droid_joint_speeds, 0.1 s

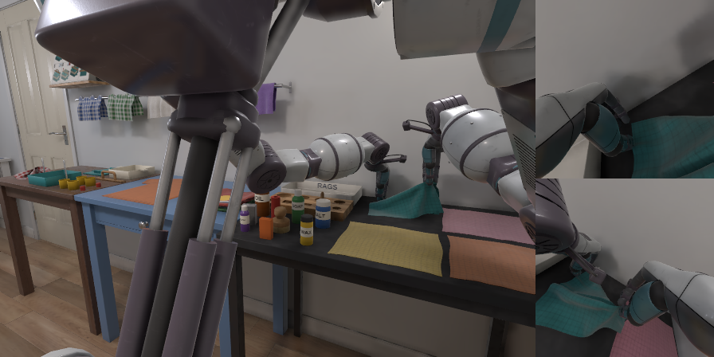R joints 59 24 -25 95 20 -82 25, 839 -201 910, 4 -1 -100, 100 0 4, 0, tips 22 51 152, 31 68 154, 6 64 153. L joints 71 4 -44 61 6 -61 41, 953 -41 809, 13 -1 -99, -99 -1 -13, 28, tips 21 -33 153, 30 -81 155, 6 -81 154. Torso joints 481. Base. Camera -241 -165 1120, 86 46 -21, 47 -88 -1

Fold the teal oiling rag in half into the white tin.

[0.00, 0.00, 0.00, 0.00, 0.00, 0.00, 0.00, 1.00, 0.000, 0.000, 0.000, 0.000, 0.000, 0.000, 0.000, 0.000, 0.000, -0.08, 0.05, -0.01, 0.22, -0.23, 0.08, 0.14, 0.78, 0.000, 0.000, 0.000, 0.000, 0.000, 0.000, 0.000, 0.000, 0.000, 0.000, 0.000, 0.000, 0.00]
